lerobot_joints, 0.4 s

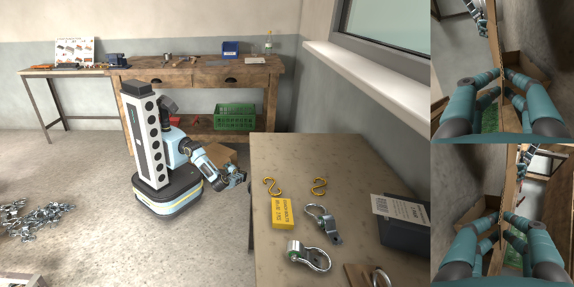R joints -3 53 -21 88 142 -60 -120, 426 -204 189, 28 95 -16, -15 21 97, 0, tips 18 -6 130, 19 7 131, -19 7 131, -19 -7 130. L joints -4 50 -17 91 136 -60 -118, 427 191 191, 28 -95 -16, 17 22 -96, 0, tips 19 5 130, 19 -9 130, -19 -7 131, -19 6 130. Torso joints 33. Base. Camera -823 -1294 1327, 63 60 -49, 68 -73 -4
{"right_j1.pos": -3.1, "right_j2.pos": 52.9, "right_j3.pos": -20.8, "right_j4.pos": 88.5, "right_j5.pos": 141.9, "right_j6.pos": -60.4, "right_j7.pos": -120.5, "right_grip.pos": 0, "right_thumb_x.pos": 18.5, "right_thumb_y.pos": -6.2, "right_thumb_z.pos": 130.0, "right_index_x.pos": 18.6, "right_index_y.pos": 7.4, "right_index_z.pos": 130.5, "right_middle_x.pos": -18.6, "right_middle_y.pos": 6.6, "right_middle_z.pos": 130.5, "right_ring_x.pos": -18.6, "right_ring_y.pos": -7.2, "right_ring_z.pos": 130.5, "left_j1.pos": -4.4, "left_j2.pos": 49.5, "left_j3.pos": -17.4, "left_j4.pos": 90.5, "left_j5.pos": 136.0, "left_j6.pos": -60.1, "left_j7.pos": -117.7, "left_grip.pos": 0, "left_thumb_x.pos": 18.7, "left_thumb_y.pos": 4.7, "left_thumb_z.pos": 130.4, "left_index_x.pos": 18.6, "left_index_y.pos": -8.9, "left_index_z.pos": 130.4, "left_middle_x.pos": -18.6, "left_middle_y.pos": -7.4, "left_middle_z.pos": 131.0, "left_ring_x.pos": -18.6, "left_ring_y.pos": 6.4, "left_ring_z.pos": 130.3, "t1.pos": 33.1, "forward.pos": 0.0, "left.pos": 0.0, "turn_left.pos": 0.0}

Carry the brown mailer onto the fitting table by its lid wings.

{"right_j1.pos": -3.9, "right_j2.pos": 60.6, "right_j3.pos": -13.7, "right_j4.pos": 95.0, "right_j5.pos": 144.3, "right_j6.pos": -64.1, "right_j7.pos": -94.2, "right_grip.pos": 0, "right_thumb_x.pos": 18.4, "right_thumb_y.pos": 5.0, "right_thumb_z.pos": 124.4, "right_index_x.pos": 18.6, "right_index_y.pos": -10.8, "right_index_z.pos": 121.0, "right_middle_x.pos": -18.6, "right_middle_y.pos": -11.3, "right_middle_z.pos": 120.9, "right_ring_x.pos": -18.6, "right_ring_y.pos": 9.9, "right_ring_z.pos": 121.4, "left_j1.pos": 0.0, "left_j2.pos": 58.6, "left_j3.pos": -20.0, "left_j4.pos": 102.0, "left_j5.pos": 139.2, "left_j6.pos": -55.1, "left_j7.pos": -90.1, "left_grip.pos": 0, "left_thumb_x.pos": 18.6, "left_thumb_y.pos": -6.4, "left_thumb_z.pos": 125.0, "left_index_x.pos": 18.6, "left_index_y.pos": 9.5, "left_index_z.pos": 120.8, "left_middle_x.pos": -18.6, "left_middle_y.pos": 9.6, "left_middle_z.pos": 122.6, "left_ring_x.pos": -18.6, "left_ring_y.pos": -11.9, "left_ring_z.pos": 119.5, "t1.pos": 33.9, "forward.pos": -0.1, "left.pos": -0.3, "turn_left.pos": 0.0}
